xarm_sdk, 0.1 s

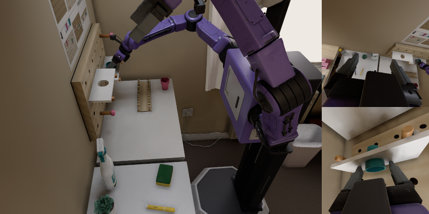R 679 -433 1007, 65 -17 -74, 26 96 0, 78. L 491 185 1484, 71 0 -71, 0 -100 0, 94. Base. Camera 465 750 1723, -4 -74 -67, -100 6 -2
right.set_servo_cartesian([679.2, -432.7, 1007.1, 179.7, 42.1, 164.6])
right.set_gripper_position(705)
left.set_servo_cartesian([491.1, 185.0, 1483.8, -179.9, -45.1, -0.2])
left.set_gripper_position(850)
base.move(0.0, 0.0, 0.0)

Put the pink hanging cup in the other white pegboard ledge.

right.set_servo_cartesian([650.9, -431.3, 1020.7, 179.7, 42.1, 160.8])
left.set_servo_cartesian([490.8, 185.2, 1483.9, -179.9, -45.1, -0.2])
base.move(0.1, 0.0, 0.0)
